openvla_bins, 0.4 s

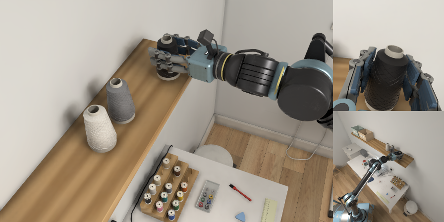R -6 -153 829, -79 -31 52, 59 -62 52, 54. Camera 2023, -4 -67 -74

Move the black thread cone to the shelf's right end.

111 110 155 128 130 130 84
